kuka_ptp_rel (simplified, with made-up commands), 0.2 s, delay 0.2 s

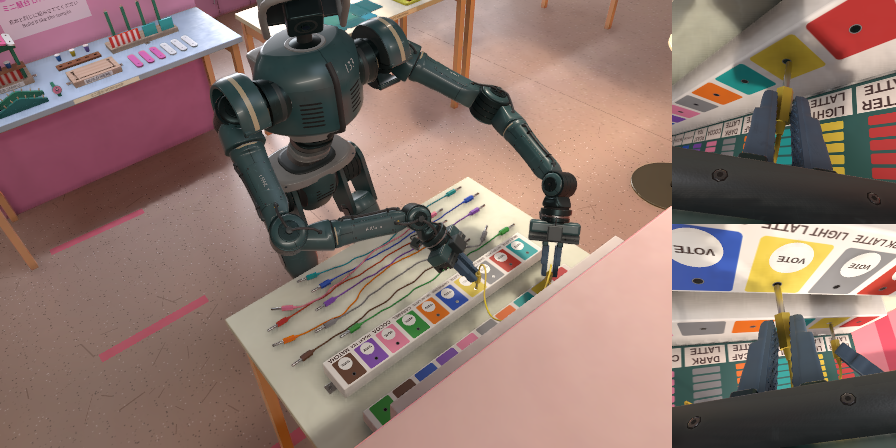R joints 54 10 -81 82 21 -54 52, 545 84 91, 61 35 -71, -50 87 1, 12. L joints 60 34 -67 53 93 -49 -50, 657 227 94, 41 -46 -79, 79 61 6, 13. Torso joints 434. Base. Camera 1122 -621 1119, -63 37 -68, 58 81 -9

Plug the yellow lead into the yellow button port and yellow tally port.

R: PTP_REL {A1 -0.03, A2 0.15, A3 0.01, A4 0.42, A5 -0.17, A6 -0.21, A7 0.15}
R: GRIP(0.5)
L: PTP_REL {A1 -0.13, A2 0.50, A3 -0.13, A4 1.05, A5 -0.30, A6 0.21, A7 0.68}
L: GRIP(0.0)
